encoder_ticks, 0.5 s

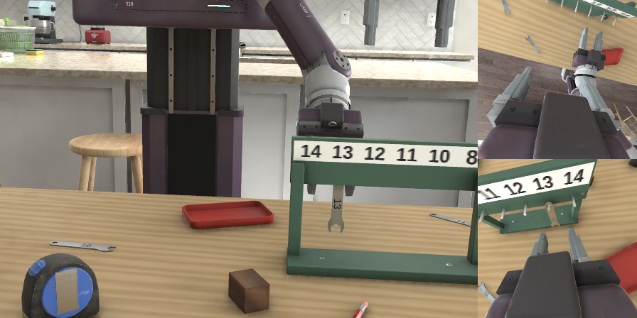R joints -62 89 10 43 -78 45 127, 466 248 886, 76 -4 -65, -5 -100 1, 42. L joints 27 22 19 105 0 33 -27, 390 358 1089, 0 0 -100, 0 -100 0, 94. Torso joints 857. Camera 1249 117 1102, -97 0 -23, -1 100 2
1341,3061,2159,2543,1161,2560,3494,42,2354,2303,2269,3245,2048,2423,1742,94,857

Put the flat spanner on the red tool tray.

1366,3122,2115,2484,1185,2549,3438,28,2354,2303,2269,3244,2047,2423,1743,94,857
